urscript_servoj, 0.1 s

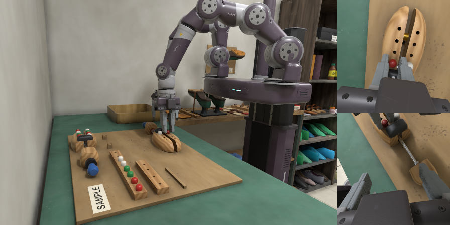R joints 19 -1 85 82 77 41 -157, 364 -141 87, 25 59 -77, 92 -39 -1, 94. L joints -34 45 21 88 -16 33 136, 414 -7 69, 0 17 -98, 100 -2 0, 22. Torso joints 786. Base. Camera 778 733 298, -43 -88 -19, -90 44 3
servoj([0.3232, -0.0230, 1.4762, 1.4301, 1.3373, 0.7159, -2.7318]) # right
rq_move(0) # right
servoj([-0.5859, 0.7826, 0.3588, 1.5403, -0.2738, 0.5709, 2.3758]) # left
rq_move(197) # left
set_torso([0.786])
set_base([0.000, 0.000, 0.0000])

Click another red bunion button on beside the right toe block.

servoj([-0.5790, 0.7463, 0.3498, 1.5601, -0.2686, 0.5939, 2.3437]) # left
set_base([0.000, 0.000, 0.0001])
